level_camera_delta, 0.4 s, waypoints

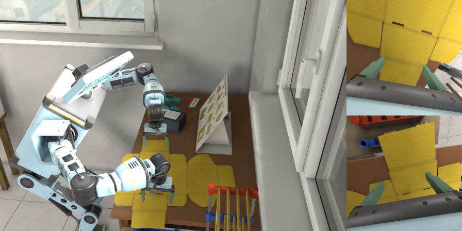R -77 1200 1149, -8 100 3, -100 -8 2, 110. L -101 1200 1538, -4 100 -3, -100 -4 0, 100. Base. Camera 1253, 0 55 83, 100 1 0

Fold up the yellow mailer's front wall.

R534508592512502494500 L436503433487503483500 B500500500
